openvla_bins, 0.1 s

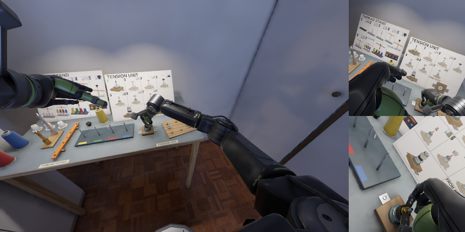R -160 55 685, 1 77 63, -68 -45 57, 5, tips 18 32 107, 18 60 108, 7 44 68, -10 42 60, -22 41 55. L -236 -57 342, 52 17 84, 74 39 -54, 96, tips 15 12 123, 21 -106 124, 4 -106 125, -13 -107 122, -28 -104 102. Camera 522, 0 -77 -63

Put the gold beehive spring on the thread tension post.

128 128 128 128 128 128 33 128 126 128 128 130 128 128 128 128 128 128 128 128 128 128 128 128 128 128 128 128 255 128 128 128 128 128 128 128 128 128 128 128 128 128 128 128
